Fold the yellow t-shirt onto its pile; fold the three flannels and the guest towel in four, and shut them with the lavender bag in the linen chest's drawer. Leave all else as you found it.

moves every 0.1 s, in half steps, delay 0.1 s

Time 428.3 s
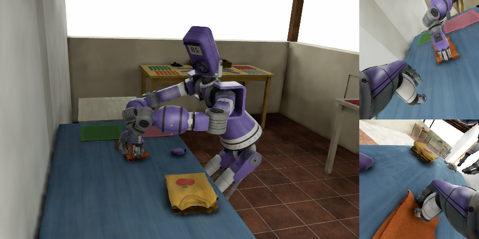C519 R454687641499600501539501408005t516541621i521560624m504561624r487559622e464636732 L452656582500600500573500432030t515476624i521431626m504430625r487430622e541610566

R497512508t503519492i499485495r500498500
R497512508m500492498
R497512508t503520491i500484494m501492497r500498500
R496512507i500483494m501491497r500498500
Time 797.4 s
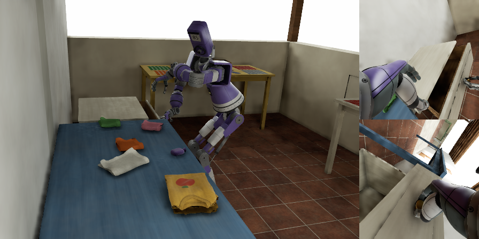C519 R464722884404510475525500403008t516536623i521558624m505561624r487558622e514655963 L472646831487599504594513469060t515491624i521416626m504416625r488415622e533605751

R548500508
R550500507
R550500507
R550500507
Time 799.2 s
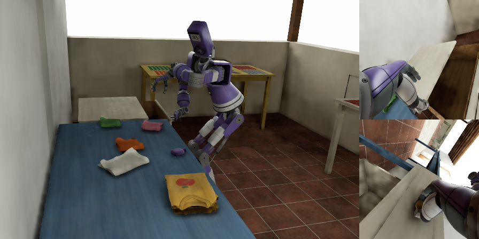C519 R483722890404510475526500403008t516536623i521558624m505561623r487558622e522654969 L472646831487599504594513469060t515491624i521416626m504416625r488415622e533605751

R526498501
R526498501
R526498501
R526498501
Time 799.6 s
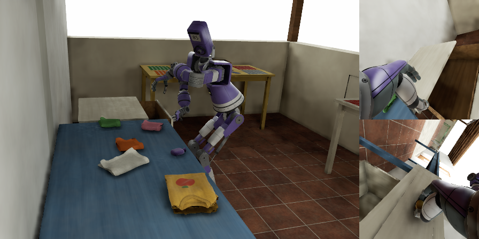C519 R486722890404511474526501404008t516536623i521558624m505560623r487558622e522653969 L472646831487599504594513469060t515491624i521416626m504416625r488415622e533605751

R526498501
R526498501
R526498501
R526498501
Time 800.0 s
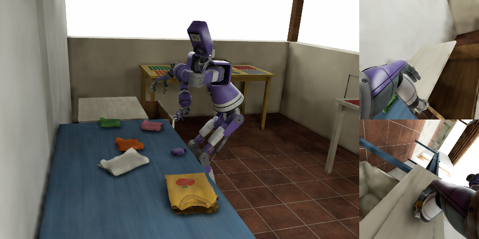C519 R488722891404511474526501404008t516536623i521558624m505560623r487558622e523653970 L472646831487599504594513469060t515491624i521416626m504416625r488415622e533605751

R526498501
R526498501
R526498501
R526498501
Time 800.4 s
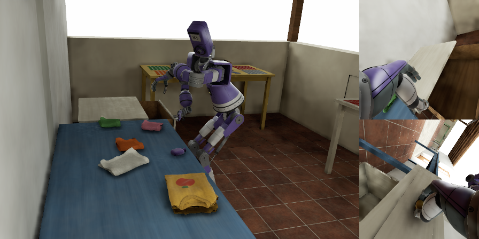C519 R491722892404510474526501404008t516536623i521558624m505560623r487558622e524653970 L472646831487599504594513469060t515491624i521416626m504416625r488415622e533605751

R526498501
R526498501
R526498501
R526498501
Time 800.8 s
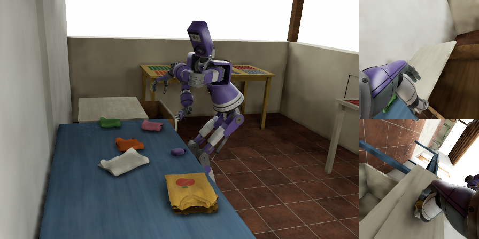C519 R493722892404510474526501404008t516536623i521558624m505560623r487558622e525653970 L472646831487599504594513469060t515491624i521416626m504416625r488415622e533605751

R526498501
R526498501
R526498501
R526498501
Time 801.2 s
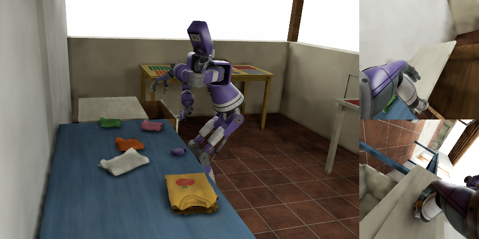C519 R496722893404511474526501404008t516536623i521558624m505560623r487558622e526653971 L472646831487599504594513469060t515491624i521416626m504416625r488415622e533605751

R526498501
R526498501
R526498501
R526498501
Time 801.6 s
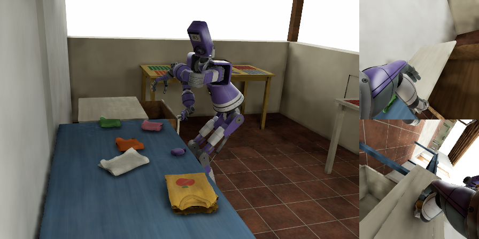C519 R498722894404511474526501404008t516536623i521558624m505560623r487558622e527653971 L472646831487599504594513469060t515491624i521416626m504416625r488415622e533605751

R526498501
R526498501
R526498501
R526498501
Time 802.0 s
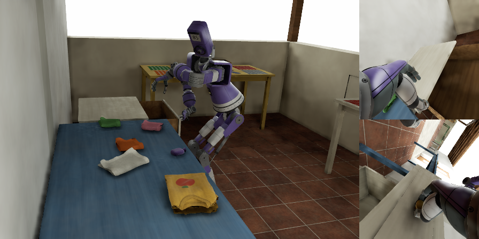C519 R501722894404510474526501404008t516536623i521558624m505560623r487558622e528653971 L472646831487599504594513469060t515491624i521416626m504416625r488415622e533605751

R526498501
R526498501
R526498501
R526498501
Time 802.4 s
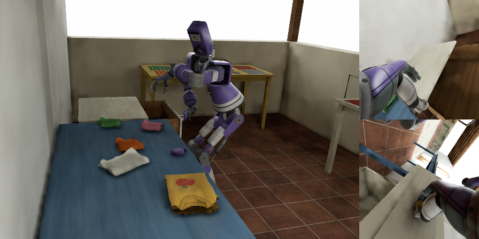C519 R503722895404510474526501404008t516536623i521558624m505560623r487558622e528653971 L472646831487599504594513469060t515491624i521416626m504416625r488415622e533605751

R526498501
R526498501
R526498501
R526498501
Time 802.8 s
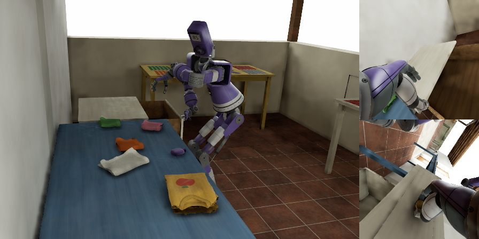C519 R505722896404511474526501404008t516536623i521558624m505560623r487558622e529653971 L472646831487599504594513469060t515491624i521416626m504416625r488415622e533605751

R526498501
R526496501
R526496501
R526498501
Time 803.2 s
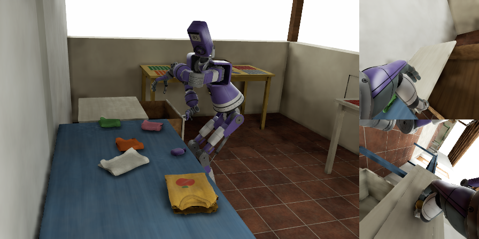C519 R508722896404511474526501404008t516536623i521558624m505560623r487558622e530653972 L472646831487599504594513469060t515491624i521416626m504416625r488415622e533605751

R526498501498500499500
R526496501
R526496501
R526498501
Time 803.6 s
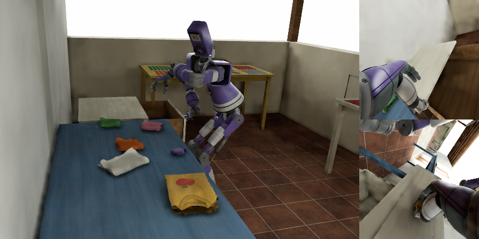C519 R510722897404510474527501404008t516536623i521558624m505560623r487558622e531654972 L472646831487599504594513469060t515491624i521416626m504416625r488415622e533605751

R526498501
R526496501
R526496501
hold
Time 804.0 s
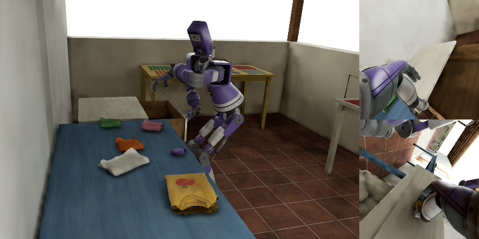C519 R512722898404510474527500404008t516536623i521558624m505560623r487558622e532654972 L472646831487599504594513469060t515491624i521416626m504416625r488415622e533605751

hold
hold
R500500500500500500500
hold
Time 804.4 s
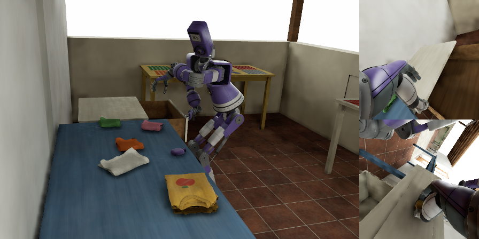C519 R513722898404510473527500404008t516536623i521558624m505560623r487558622e532654972 L472646831487599504594513469060t515491624i521416626m504416625r488415622e533605751

hold
R503498499
R500500500500500500500
hold
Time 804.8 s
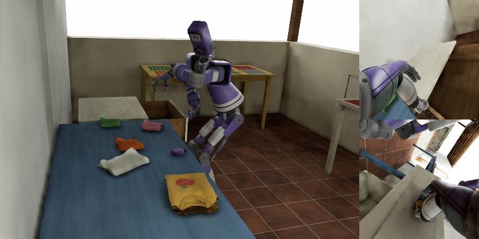C519 R513722898404510472528501404007t516537623i521558624m505560623r487558622e532654972 L472646831487599504594514469060t515491624i521416626m504416625r488415622e533605751

hold
hold
R508498498499502497500t502521491i499488495m500495499
R514496497t501507498i500496499m500498500
R514496497499502497500t500499500i500501500m500501500r500501500
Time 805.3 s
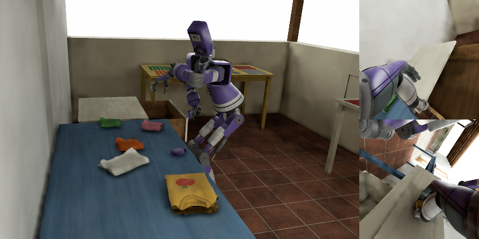C519 R513722898404510473527500404009t516536623i521559624m504560623r487558622e532654972 L472646831487599504594513469060t515491624i521416626m504416625r488415622e533605751

Ri500499500m500501500
Ri500500499m500503500r500502500
Ri500499499m500501500r500501500
R507500500t500501499i500502499m500504500r500504500
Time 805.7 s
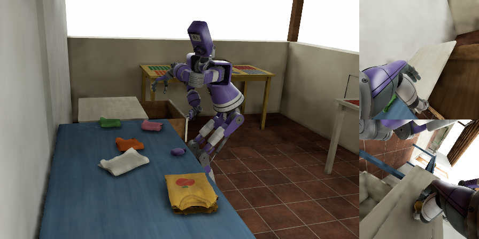C519 R514722898404511473527500404015t516531624i522561625m504562623r487559622e533654972 L472646830487599504594514469060t515491624i521416626m504416625r488415622e533605751

Rt499499499i499503500m500504500r500505500
Rt499491499i499511500m500511501r500510500
R504500501500498500500t499484500i499518500m500515502r500517500
Rt499483500i500514500
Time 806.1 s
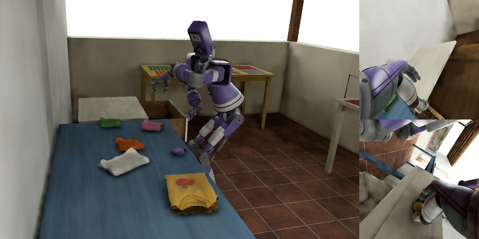C519 R515722898404511473527500404034t515523623i521572625m504572624r487570622e533654972 L473646830487599504594514469060t515491624i521416626m504416625r488415622e533605751

R499500502500500500500t500492501i500506501m500506501
Rt500499501
Rt500500501i500501501m500502500r500502500
hold
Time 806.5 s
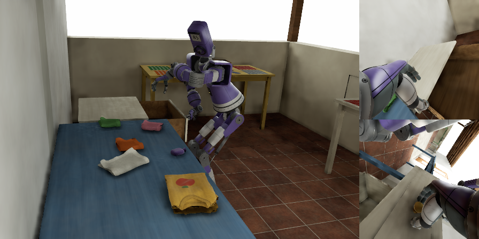C519 R515722898404511473527500404050t515514624i521579626m504579625r487580622e533654972 L473646830487599504594514469060t515491624i521416626m504416625r488415622e533605751

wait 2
Rt500499500i500502500m500502500r500502500
R506500502
R515498503501500498500t500498500i500502500m500502500r500503500
R524498507i500502500
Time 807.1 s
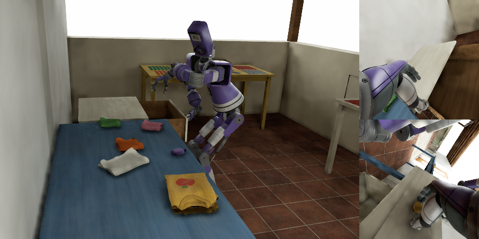C519 R517722898404512473527500404054t515512624i521582626m504582625r487582622e533654972 L472646830487599504594514469060t515491624i521416626m504416625r488415622e533605751

R531496508499500497500t500497500i500502500m500502500r500502500
R538496511501500496500i500502500r500502500
R539494509501500496500
R524496507
